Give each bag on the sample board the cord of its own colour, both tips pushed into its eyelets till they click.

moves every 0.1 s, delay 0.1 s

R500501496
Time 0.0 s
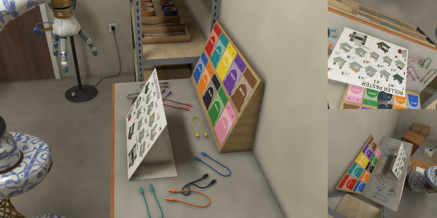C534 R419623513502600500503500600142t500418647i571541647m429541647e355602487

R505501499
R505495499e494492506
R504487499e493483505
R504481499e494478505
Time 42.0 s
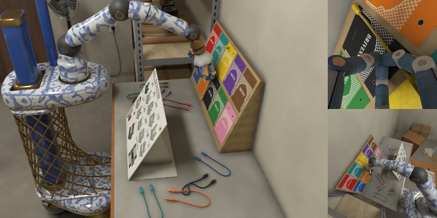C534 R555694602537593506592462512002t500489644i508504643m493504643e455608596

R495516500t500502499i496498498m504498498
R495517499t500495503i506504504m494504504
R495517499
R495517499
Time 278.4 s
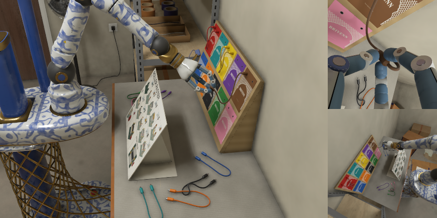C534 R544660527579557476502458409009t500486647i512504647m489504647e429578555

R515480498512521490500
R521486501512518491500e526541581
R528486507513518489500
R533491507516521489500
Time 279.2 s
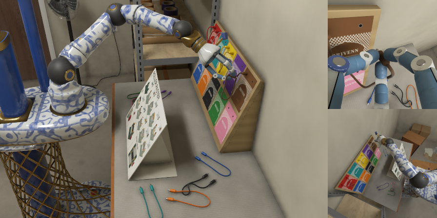C534 R565649527571552453442507419009t500486647i512504647m489504647e451617599

R518507502
hold
R502501500
hold
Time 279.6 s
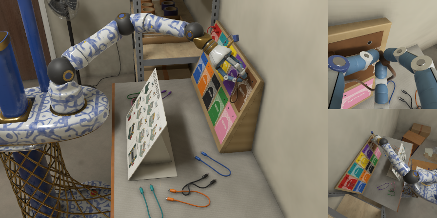C534 R574651528571552452439510421009t500486647i512504647m489504647e458624596

hold
hold
R502501501
R504502502500501500500
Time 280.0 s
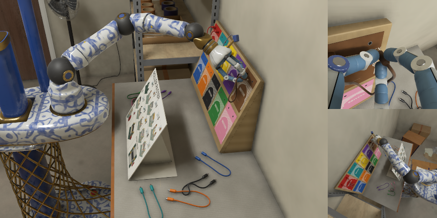C534 R574651528571552452440510421009t500486647i512504647m489504647e458624596

R506502502
R506501501499501501500
R503500501
hold
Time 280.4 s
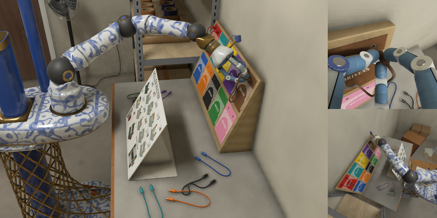C534 R576652529570552451438509422009t500486647i512504647m489504647e460627595

hold
hold
R502500500500501500500
R504500500
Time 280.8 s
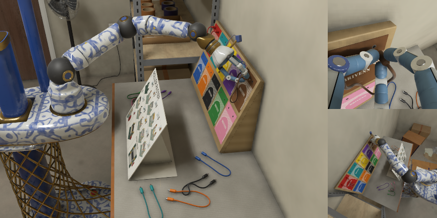C534 R576652529570552451438509422009t500486647i512504647m489504647e460627595

R504502499500501500500
R503503499
R503503499
R502502499
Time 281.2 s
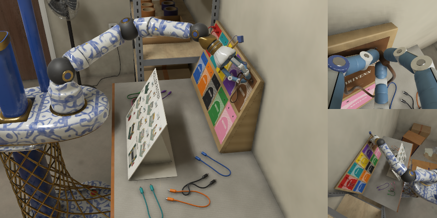C534 R578653529569552450437508423009t500486647i512504647m489504647e462629594

R502502500
R502501500
hold
R501500500
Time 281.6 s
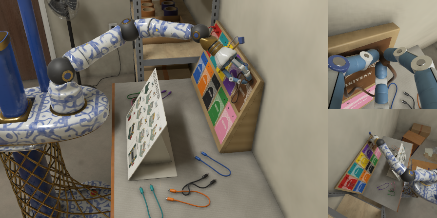C534 R579654529569552450437509423009t500486647i512504647m489504647e462630594

hold
hold
hold
hold
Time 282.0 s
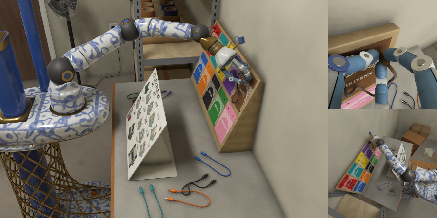C534 R579654529569552450437509423009t500486647i512504647m489504647e462630594

R501501500
R502501500
R502501500
R502502501
R502501501
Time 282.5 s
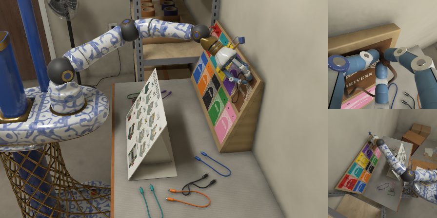C534 R579654529569552450437509423009t500486647i512504647m489504647e463630594

R503500500
R503500499
R502500498
hold
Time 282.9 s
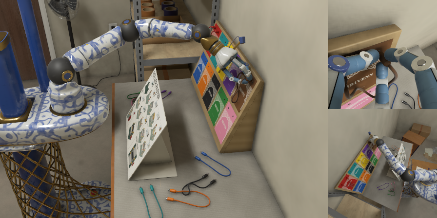C534 R580654529569552450437509423010t500486647i512505648m489505647e463631593

R501502499
hold
hold
hold
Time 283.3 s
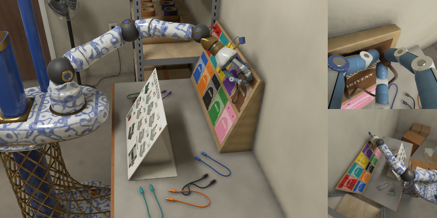C534 R579654529569552450437509423010t500486647i512505648m489505647e463631593

R502501500
R503501500
hold
hold
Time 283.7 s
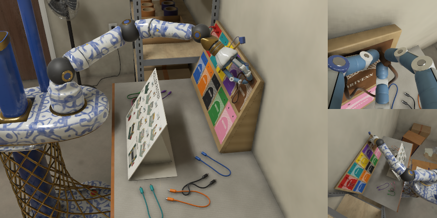C534 R580654529569552450437509423010t500486647i512505648m489506647e463631593

Ri491498496m509498496
Ri497499499m503499499
Ri501500500m499500500
Rt500498500i501501500m499501500
R502502499t500497500i501501500m499501500
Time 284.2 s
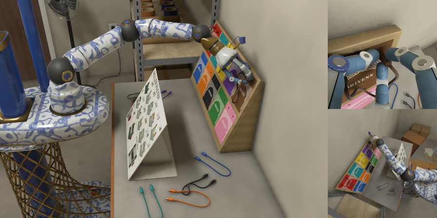C534 R580654529569552450437509423012t500486646i513506648m488506647e463631593

Rt500496500i502501500m498501500
Rt500494501i503502500m497502500
Rt500494501
Rt500493502
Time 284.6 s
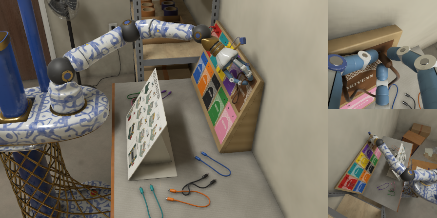C534 R580654529569552450437509423017t500484645i516507648m486508647e463631593

hold
R501500500500499499500t500493502
R499500499503491496500t500493502e492479499
R497501496507484493500t500492503
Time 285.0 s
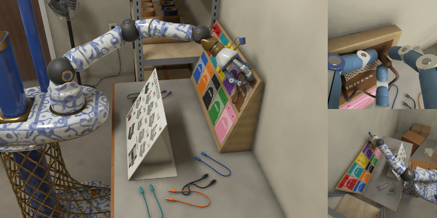C534 R580654529571551452439510421019t500484645i517508648m485509647e463631593

R496502495508483493500t500492503
R496502496507484494500e488449463
R497502497507484494500e496474473
R498501497507482492500t500501500
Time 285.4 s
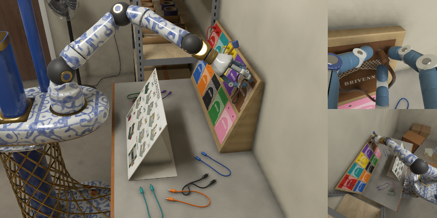C534 R579655528585547477462525411025t500476648i517508648m484509647e457609583

R499500496507480491500t500506499i500501499m499500499
R499499496505486494500i499501499m500500499
Rt500504499
hold
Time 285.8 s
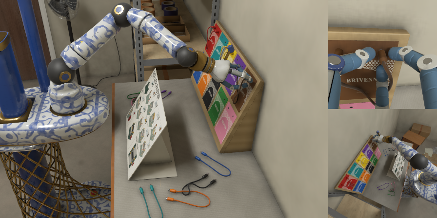C534 R579655527592539500485536408021t500481647i516509647m484509647e459607576

R500500500500499500500
hold
hold
hold
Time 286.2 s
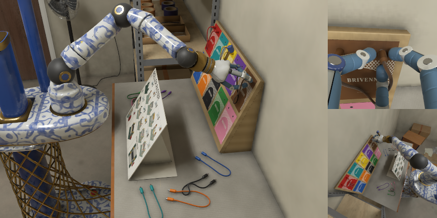C534 R579655527592539501486536408020t500482647i516509647m484509646e460607575

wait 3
Rt500501500i498499500m501500500
Rt500505500i495497500m504498500
Rt500505500
Rt500505500i495497499m504498500
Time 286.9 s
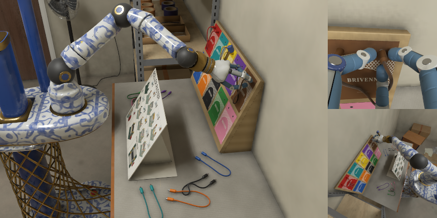C534 R579655527592539501486536408018t500483647i514508647m485508647e460607575

Rt500501499m502499499
Rt500506498i492495496m507496497
Rt500507497i490494495m508495496
Rt500507497
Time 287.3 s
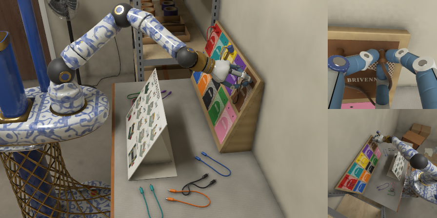C534 R579655527592539501486536408009t500486646i511507647m490506646e460607575

Rt500508496i489493494m508495495
R501500500t500510495i487492492m510494494
R502501500
R503501500m510494494
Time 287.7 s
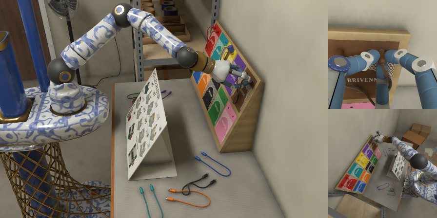C534 R579655527592539501486536408007t500488646i510506647m491505645e460608575

R505502500t500511495i486491492m512493493
R506502500t500512494i485490490m513493492
R506503501t500514493i483489489m515492491
R506503501
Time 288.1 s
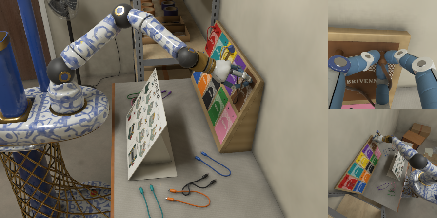C534 R580655527592539501486536408006t500488646i509506646m491505645e460608574

R506503501
R505503501
hold
hold
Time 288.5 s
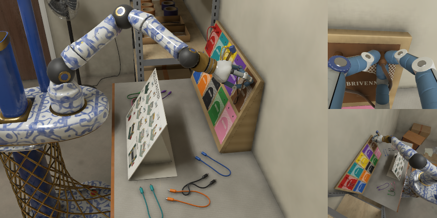C534 R581655527592539501486536408006t500488646i509507646m491505645e461609574

R500500500500500500500
R497499500
Rt500511494i485490490m512493492
Rt500509495i488492492m510494494
